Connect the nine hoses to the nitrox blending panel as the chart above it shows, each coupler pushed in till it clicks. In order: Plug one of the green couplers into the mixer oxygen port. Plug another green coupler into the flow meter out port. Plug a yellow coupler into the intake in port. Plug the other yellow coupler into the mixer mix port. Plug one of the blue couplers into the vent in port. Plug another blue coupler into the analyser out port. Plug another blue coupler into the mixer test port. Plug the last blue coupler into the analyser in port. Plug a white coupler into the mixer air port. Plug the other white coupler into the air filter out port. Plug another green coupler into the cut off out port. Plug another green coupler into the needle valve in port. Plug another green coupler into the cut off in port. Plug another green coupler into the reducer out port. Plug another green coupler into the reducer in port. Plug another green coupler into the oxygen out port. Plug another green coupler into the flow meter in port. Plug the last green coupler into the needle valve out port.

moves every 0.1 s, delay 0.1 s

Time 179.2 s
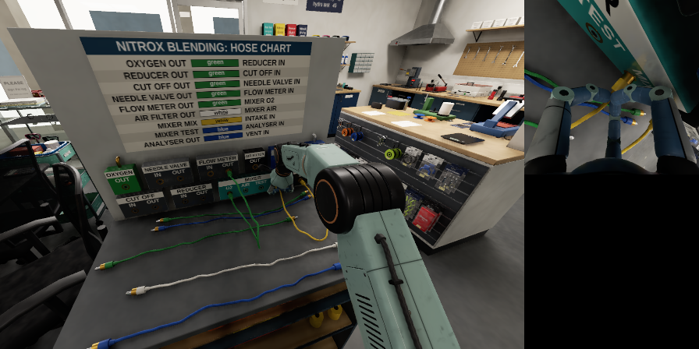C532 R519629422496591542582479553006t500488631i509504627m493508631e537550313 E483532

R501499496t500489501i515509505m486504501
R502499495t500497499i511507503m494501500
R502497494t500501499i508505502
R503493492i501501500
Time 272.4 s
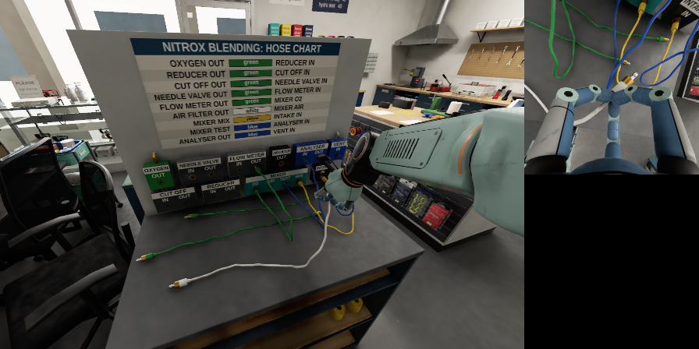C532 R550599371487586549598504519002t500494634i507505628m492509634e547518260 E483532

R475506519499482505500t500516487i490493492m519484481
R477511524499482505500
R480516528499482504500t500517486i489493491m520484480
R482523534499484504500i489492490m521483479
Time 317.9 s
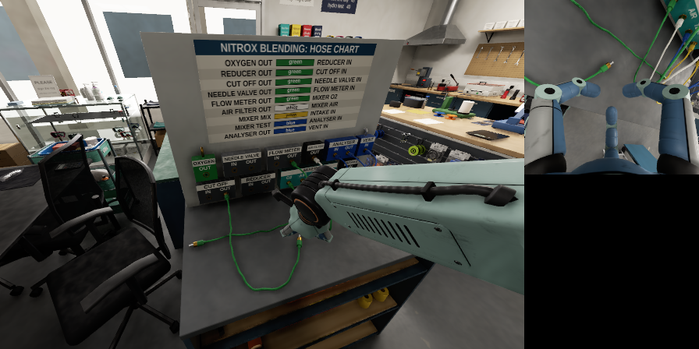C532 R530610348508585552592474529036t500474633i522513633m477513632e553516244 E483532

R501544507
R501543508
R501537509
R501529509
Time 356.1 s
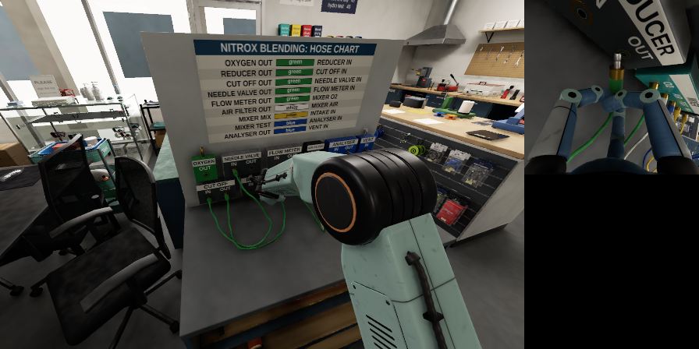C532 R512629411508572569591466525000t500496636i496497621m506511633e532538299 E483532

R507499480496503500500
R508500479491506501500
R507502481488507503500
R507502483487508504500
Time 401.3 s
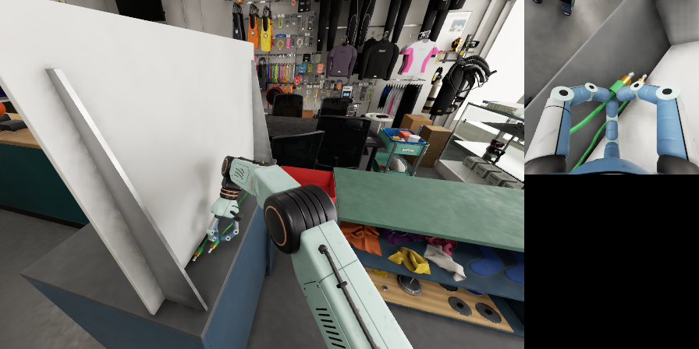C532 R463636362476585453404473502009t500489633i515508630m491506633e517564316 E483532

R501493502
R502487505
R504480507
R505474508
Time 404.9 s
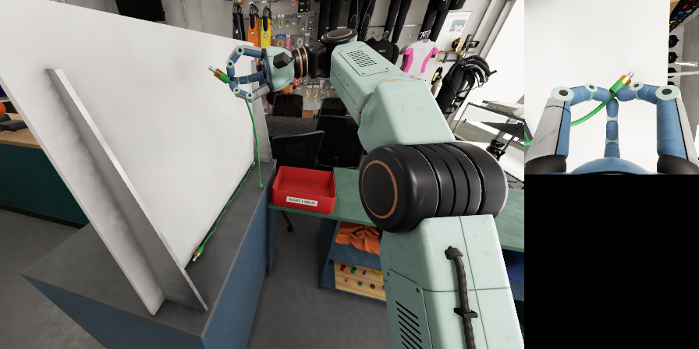C532 R483512377402518497485429568009t500489633i514508630m492506633e547535299 E483532

R512467492496504510500
R513468491495504510500
R514469490495503510500
R515470489495503509500
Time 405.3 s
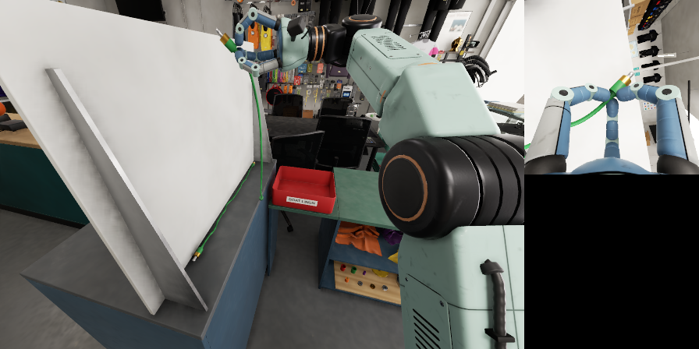C532 R488497373400503502500432574009t500489633i514508630m492506633e549530292 E483532

R517472487494504508500
R518474484494505508500
R520476482494506508500
R521478481494507507500
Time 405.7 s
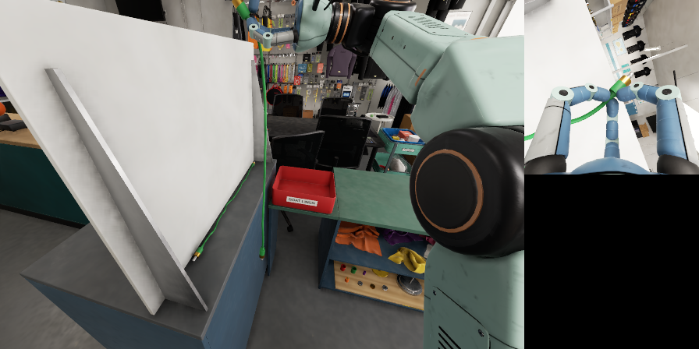C532 R495487368401493508511439578009t500489633i514508630m492506633e550526285 E483532

R521483480494507506500
R520487481495507506500
R518491484496507504500
R514495487497506503500
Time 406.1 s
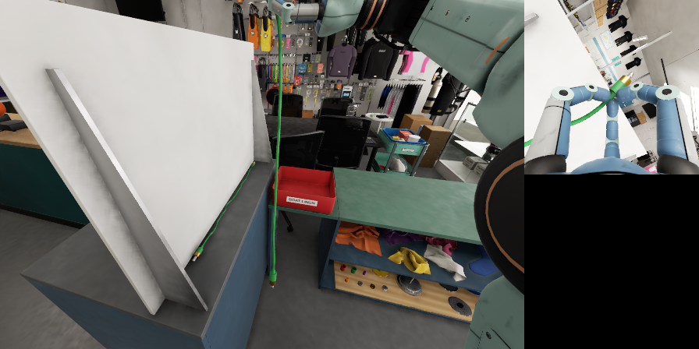C532 R505480360403484520525447581009t500489633i514508630m492506633e549520269 E483532

R510497491498504502500
R506498494498503501500
hold
hold
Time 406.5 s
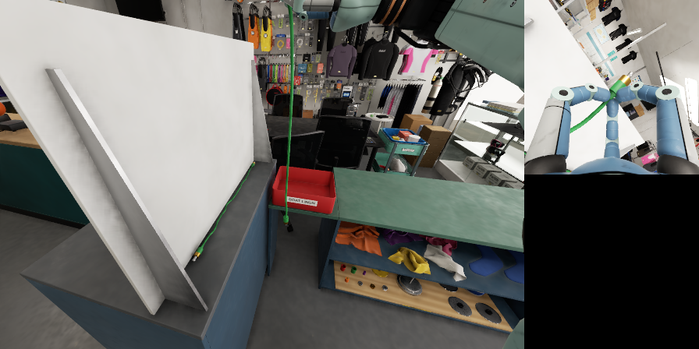C532 R509479356405483527532451581009t500489633i514508630m492506633e547518261 E483532

hold
hold
hold
hold
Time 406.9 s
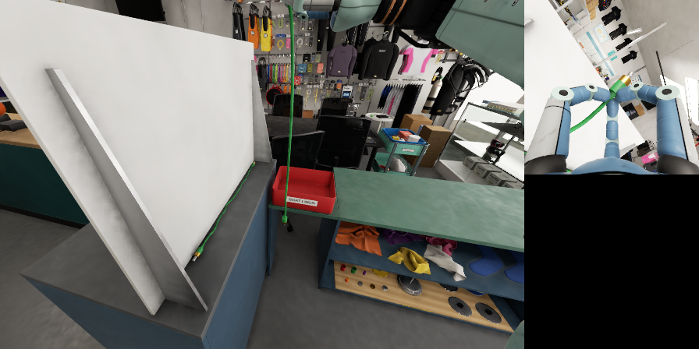C532 R509479356405483526532451581009t500489633i514508630m492506633e547518261 E483532

B499501499
B498503497
R500500499 B496506495
B495508493
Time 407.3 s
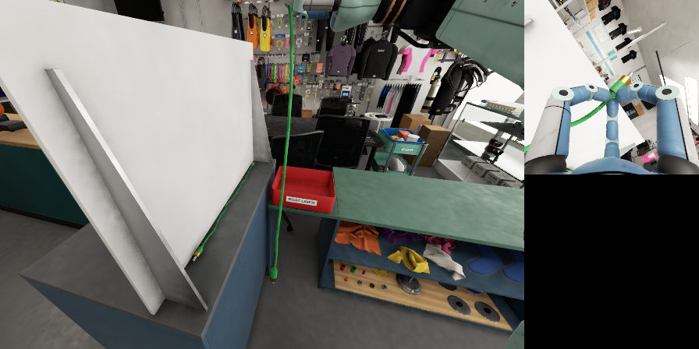C532 R509479356405483526532451581009t500489633i514508630m492506633e547518261 E483532

B493510491
B492512489
B491514488
B490516486
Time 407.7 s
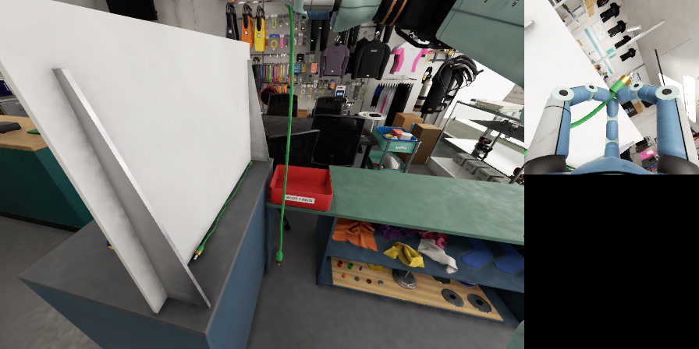C532 R509479356405483526532451581009t500489633i514508630m492506633e547518261 E483532

B488518484
B487520482
B486522481
B485523480
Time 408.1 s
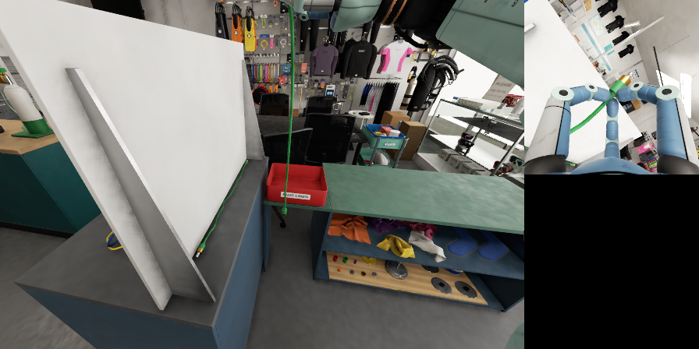C532 R509479356405483526531451581009t500489633i514508630m492506633e548518262 E483532

B483525478
B483527476
B482529474
B481531473
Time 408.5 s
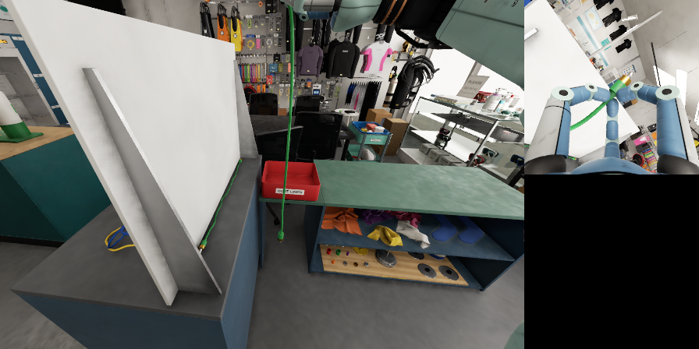C532 R509479356405483526531451581009t500489633i514508630m492506633e547518261 E483532

B479532472
B479533471
B478534470
B478535470
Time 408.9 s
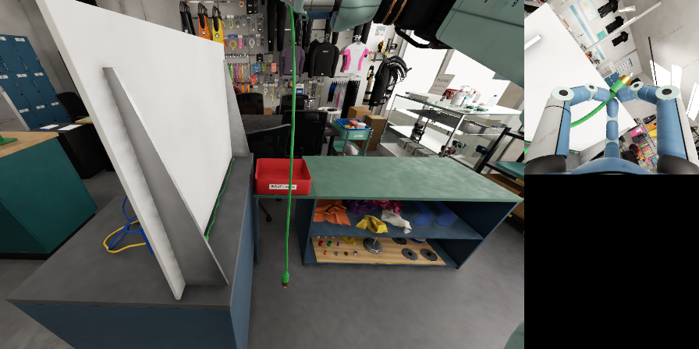C532 R509479356405483526531451581009t500489633i514508630m492506633e547518261 E483532

B477537468
B476537467
B475539466
B475539466
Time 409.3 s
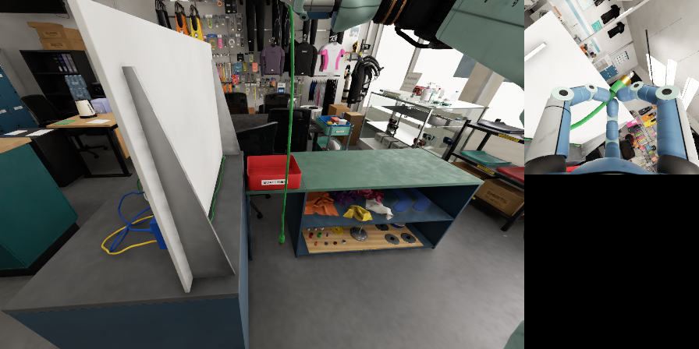C532 R509479356405483526531451581009t500489633i514508630m492506633e548518263 E483532

B475540465
B475541464
B475541464
B474541464
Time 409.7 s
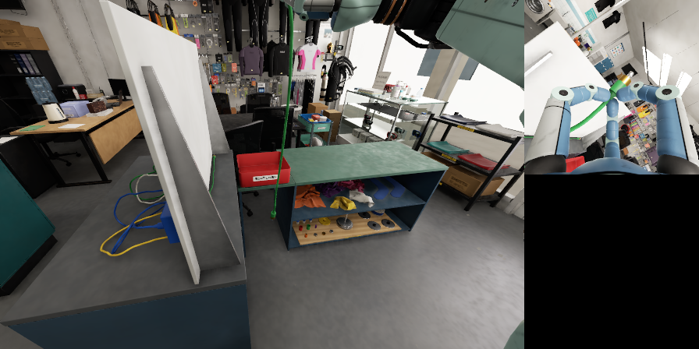C532 R509479356405483526531451581009t500489633i514508630m492506633e549518263 E483532

B474541464
B474542464
B474542463
B474542463
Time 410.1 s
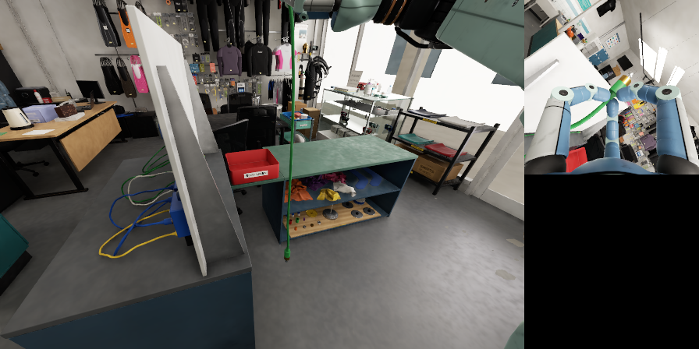C532 R509479356405483526531451581009t500489633i514508630m492506633e548518263 E483532

B474541464
B474541465
B474540465
Rt500505497i498499499m507495495 B475539465
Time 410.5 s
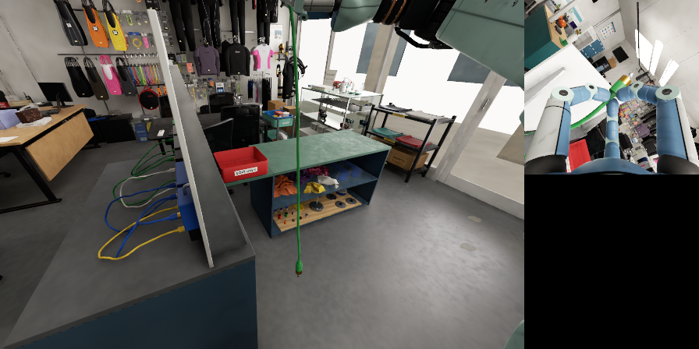C532 R509478356405483526531451581009t500489633i514508630m492506633e547518261 E483532

Rt500504497i499500500m506495496 B475540465
B476539466
Rt500505497i499499500m507495495 B477537467
Rt500506496i498499499m508494494 B477536468
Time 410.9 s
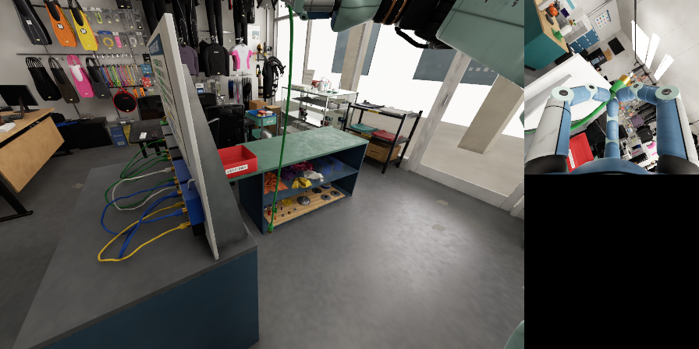C532 R509479356405483526531451581009t500489633i514508630m492506633e549518263 E483532

B478535470
B478534471
Rt500507496i497498499m509493493 B479533471
B480531472
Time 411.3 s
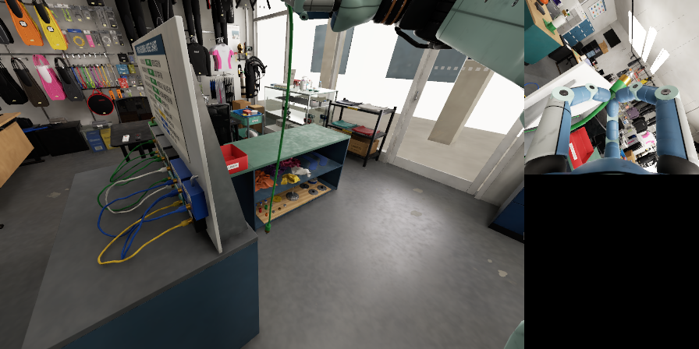C532 R509479356405483526531451581007t500490633i512507629m492506633e547518261 E483532

Rt500508495i497498498m511492492 B481529474
Rt500508494i497498498m511491491 B482528476
Rt500509494i497498498m512491490 B483527477
Ri497498499m513490490 B484525478
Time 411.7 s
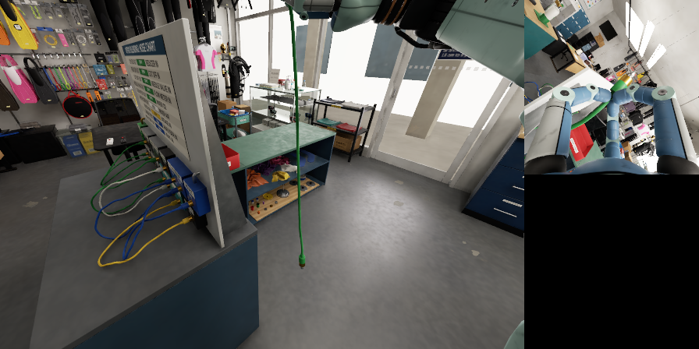C532 R509479356405483526531451581004t500490633i509505627m493507633e548518262 E483532

Rt500510493i497498499m513489489 B485523479
Rt500510493i497498498m514489488 B487521481
Rt500511493i496498498m515488488 B488519483
Rt500512492i495498497m515488487 B488517485
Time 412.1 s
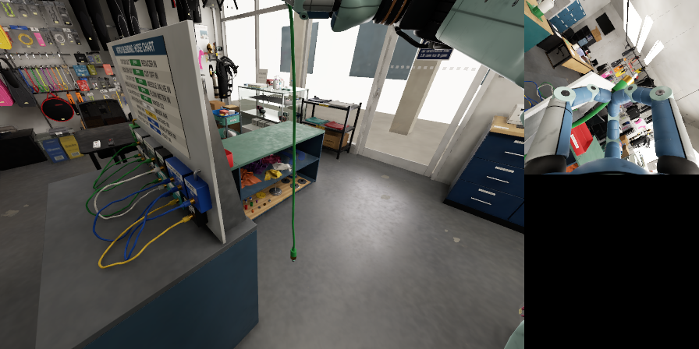C532 R509479356405483526532451581002t500491633i508504627m494507633e548518262 E483532

Rm516487486 B489515487
Rt500513490i494497495m517486484 B491513488
B493512490
Rt500514490i492496495m518485483 B494509492
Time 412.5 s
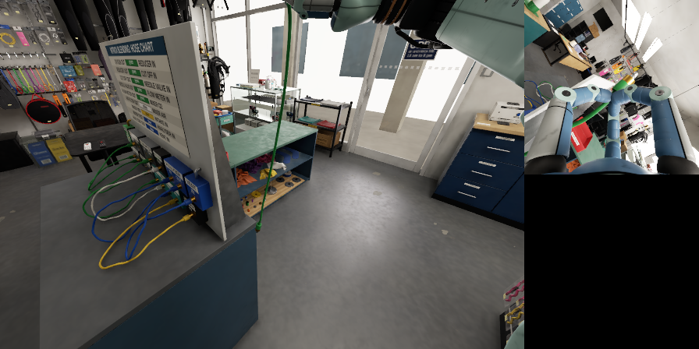C532 R509479356405483526532451581001t500492633i507504627m494508634e548518261 E483532

B496507494
Rt500515488i491495493m519485481 B497505495
Rt500516488i490495492m520484480 B498503497
hold
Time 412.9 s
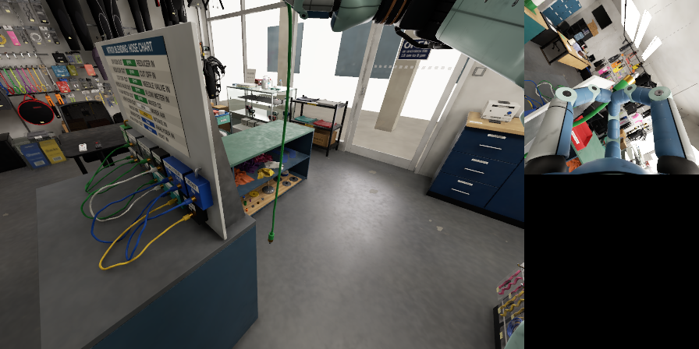C532 R509479356405483526532451581001t500493633i507504628m494508634e547518261 E483532

Rt500516487i489494491m521483479 B499501499
Rt500517486i488494490m522483477 B498503497
B496506495
Rt500518485i487493489m523482476 B494509493
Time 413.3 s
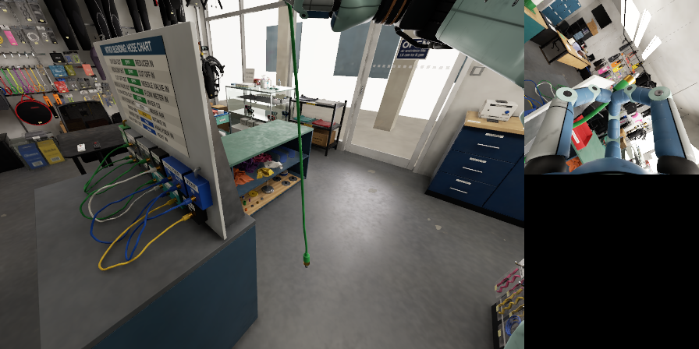C532 R509479356405483526532451581000t500493633i507504628m495508634e547518260 E483532

Ri486493488m524481474 B493511491
Rt500519484i486492488 B492512489
Rt500519483i485492487m524481473 B491514487
B489516485
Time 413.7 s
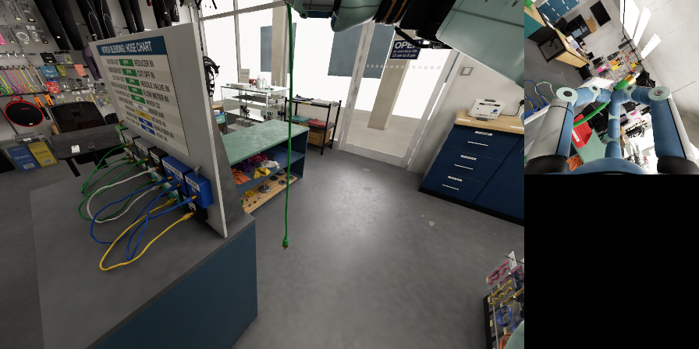C532 R509479356405483526532451581000t500493634i507503628m495508634e547518260 E483532

B488518484
B486520482
B486522481
B484524479
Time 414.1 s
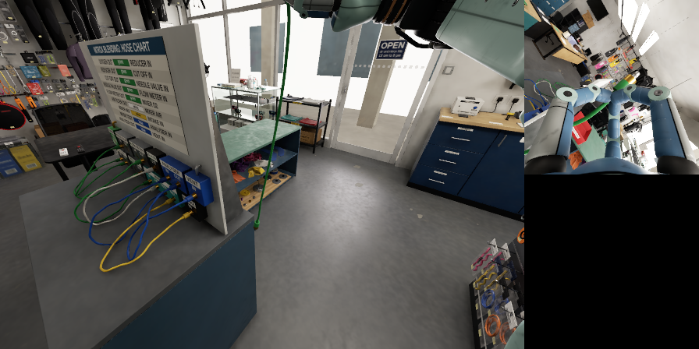C532 R509479356405483526532451581000t500493634i507503628m495508634e548518262 E483532

B483526477
B482528475
B482529474
B481530473
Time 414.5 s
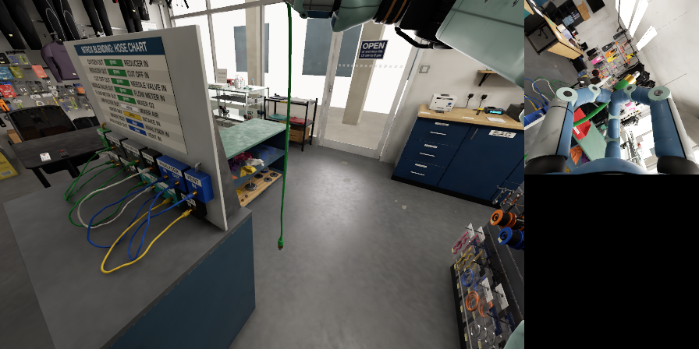C532 R509479356405483526531451581000t500493634i507503628m495508634e547518261 E483532

B480532472
B479533471
B477535469
B477536468
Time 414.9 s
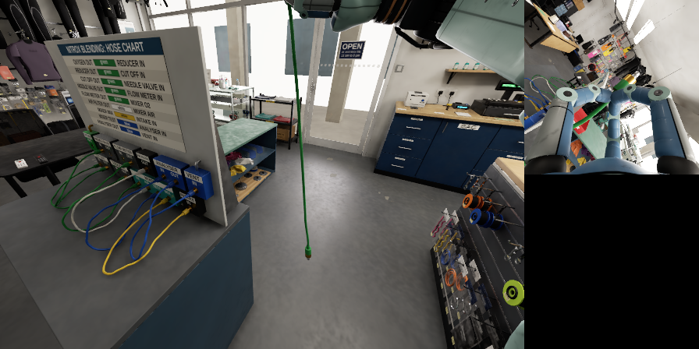C532 R509479356405483526531451581000t500493634i507503628m495508634e547518260 E483532

B477537468
B476538467
B475539466
B475539465
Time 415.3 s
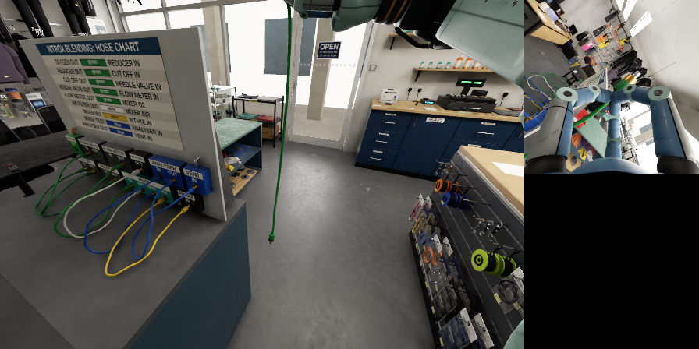C532 R509479356405483526531451581000t500493634i507503628m495508634e547518261 E483532

B474540464
B474541464
B474542464
B474541464
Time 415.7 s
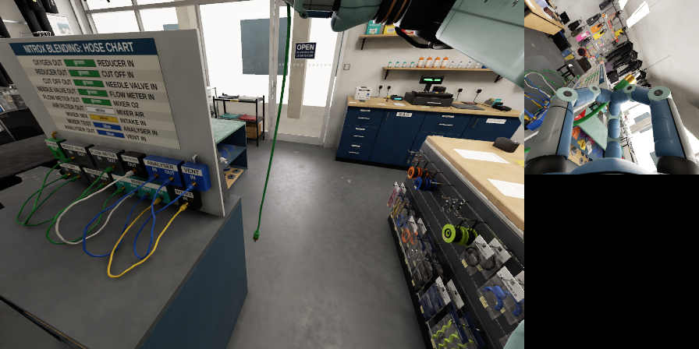C532 R509479356405483526531451581000t500493634i507503628m495508634e547518261 E483532

B474541464
B474541464
B474542463
B474541463
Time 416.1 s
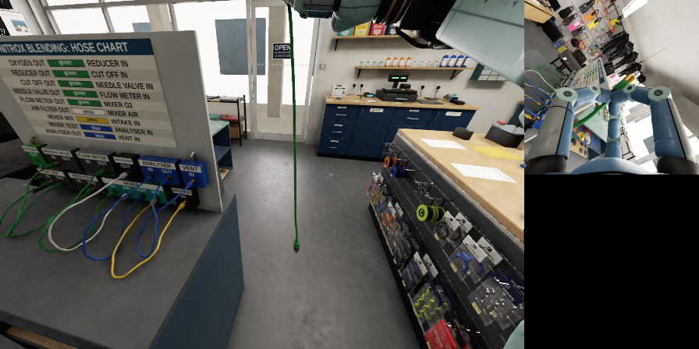C532 R509479356405483526531451581000t500493634i507503628m495508634e547518261 E483532

B474541463
B475540465
B475541465
B475540465
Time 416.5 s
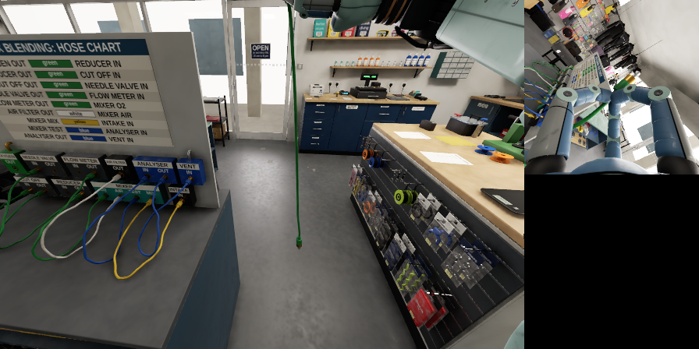C532 R509479356405483526531451581000t500493634i507503628m495508634e547518261 E483532

B475539465
B476538467
B476537467
B477536468
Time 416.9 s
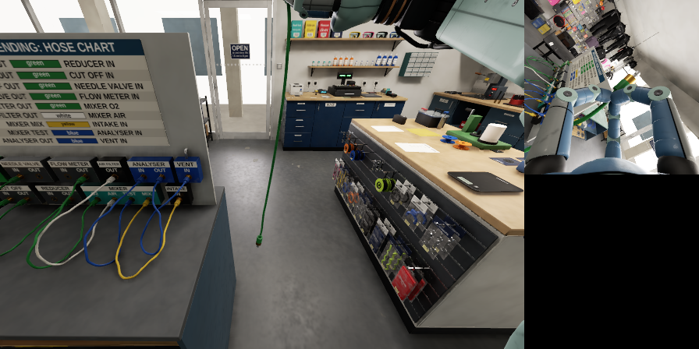C532 R509479356405483526531451581000t500493634i507503628m495508634e547518261 E483532

B478535469
B479534470
B479532472
B480530473
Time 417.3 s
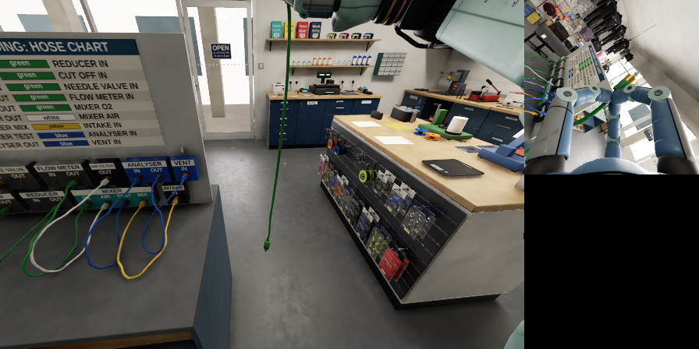C532 R509479356405483526531451581000t500493634i507503628m495508634e548518262 E483532

B481529474
B482528475
B483526477
B485524479
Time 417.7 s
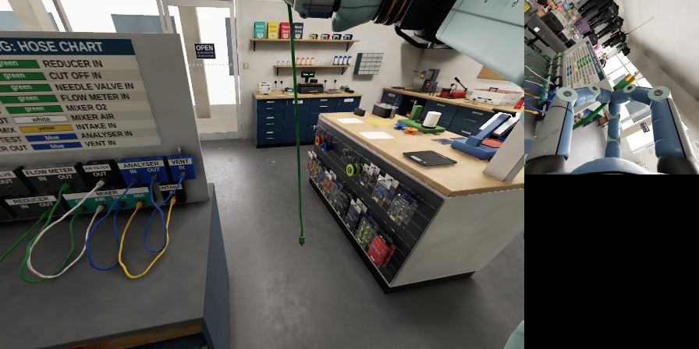C532 R509479356405483526531451581000t500493634i507503628m496508634e547518261 E483532

B486522480
B487520482
B487519484
B489516486
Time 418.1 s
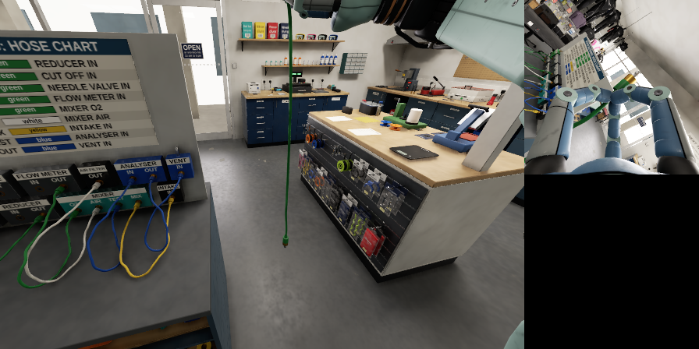C532 R509479356405483526531451581000t500493634i507503628m496508634e547518261 E483532

B490515487
B492513488
B493510491
B495508493
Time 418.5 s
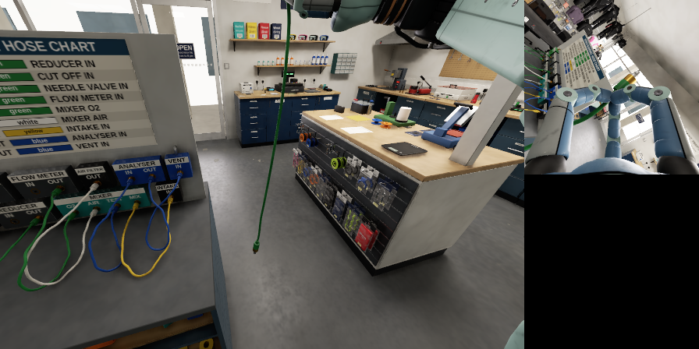C532 R509479356405483526531451581000t500493634i507503628m496508634e547518261 E483532

B496506495
B497504496
hold
hold
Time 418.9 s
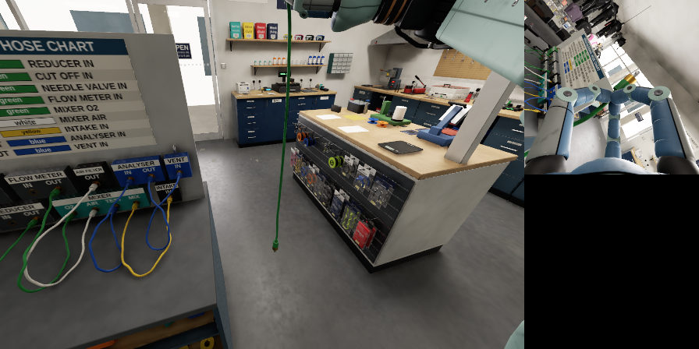C532 R509479356405483526532451581000t500493634i507503628m496508634e547518261 E483532

hold
hold
hold
hold
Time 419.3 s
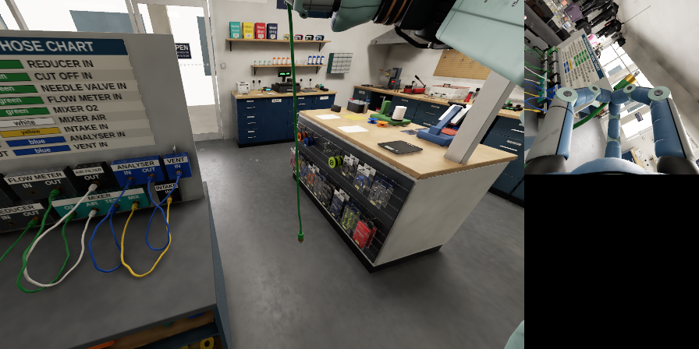C532 R509479356405483526532451581000t500493634i507503628m496508634e547518261 E483532

hold
hold
hold
hold
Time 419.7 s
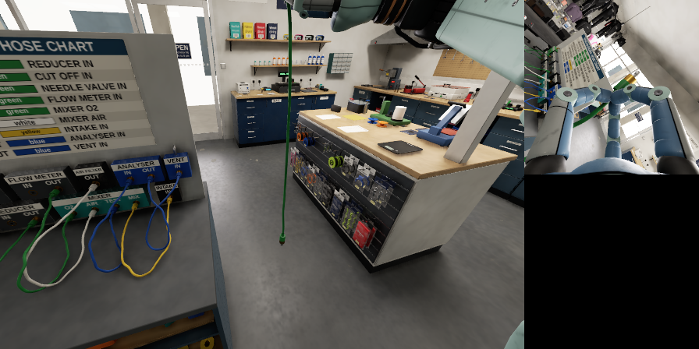C532 R509479356405483526532451581000t500493634i507503628m496508634e547518261 E483532

hold
hold
hold
hold
